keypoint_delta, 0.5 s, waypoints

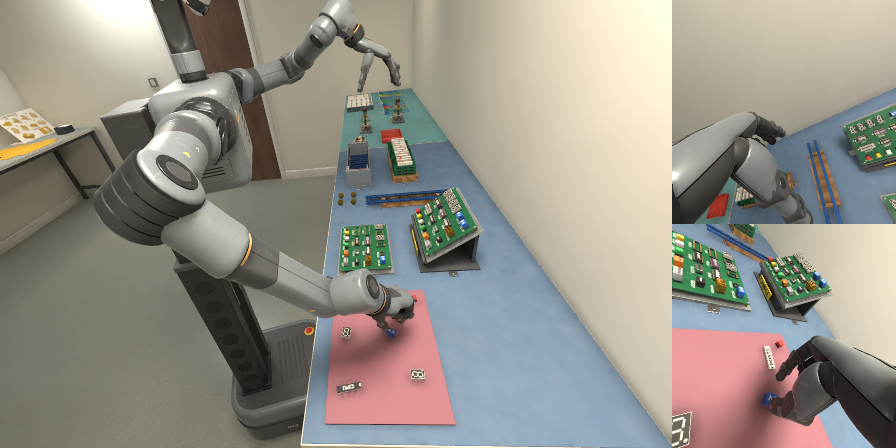R 55 603 468, 0 100 1, 77 -1 63, 12, tips 17 26 124, 25 66 125, 6 44 75, -13 40 67. L 109 187 1020, 0 100 0, -98 0 -22, 96, tips 17 13 122, 29 -106 123, 6 -107 125, -18 -107 121. Base. Camera 1509, -7 56 83, 99 12 0

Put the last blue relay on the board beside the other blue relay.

R502513494502499501496499494t500500500i500500500m500500501r500500501 L500500500 B500500500
